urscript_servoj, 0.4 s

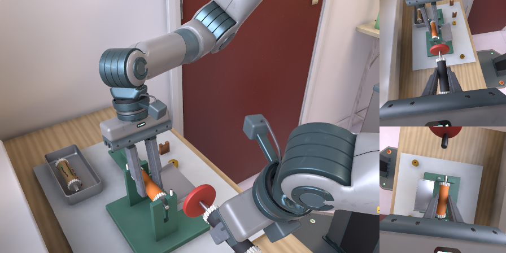R joints 35 18 -35 79 44 -94 118, 634 -149 886, -1 22 -98, 100 4 0, 27. L joints 63 36 -86 92 84 -54 -37, 606 77 961, 2 -49 -87, -100 -3 0, 27. Torso joints 917. Base. Camera 853 365 1428, -43 -69 -58, -84 53 -1
servoj([0.6098, 0.3091, -0.6050, 1.3815, 0.7625, -1.6453, 2.0622]) # right
rq_move(201) # right
servoj([1.0944, 0.6281, -1.5029, 1.6138, 1.4741, -0.9440, -0.6517]) # left
rq_move(201) # left
set_torso([0.917])
set_base([0.000, 0.000, 0.0000])

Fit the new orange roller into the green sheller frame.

servoj([0.6028, 0.3031, -0.6084, 1.3552, 0.7544, -1.6195, 2.0478]) # right
rq_move(255) # right
servoj([1.0942, 0.6291, -1.5020, 1.6146, 1.4757, -0.9432, -0.6530]) # left
rq_move(255) # left
